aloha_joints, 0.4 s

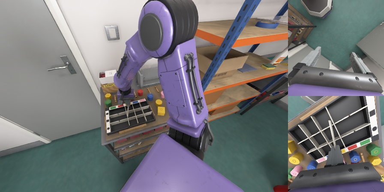R joints 157 3 -8 119 8 -41 53, 440 -307 875, 2 -4 -100, 75 67 -1, 2. L joints 165 -14 -38 98 49 -94 -12, 429 402 1100, 0 0 -100, 0 100 0, 94. Torso joints 663. Base. Head -50 47. Camera 101 -62 1379, 44 -53 -73, -77 -64 0
[2.877, -0.240, -0.668, 1.718, 0.847, -1.636, -0.208, 1.00, 2.734, 0.054, -0.135, 2.082, 0.138, -0.720, 0.922, 0.02, 0.663, 0.000, 0.000, 0.000, -0.881, 0.812]

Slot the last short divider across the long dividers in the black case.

[2.877, -0.241, -0.667, 1.718, 0.848, -1.638, -0.207, 1.00, 2.657, -0.023, 0.076, 2.055, 0.093, -0.652, 0.878, 0.00, 0.663, 0.000, 0.000, 0.000, -0.881, 0.812]
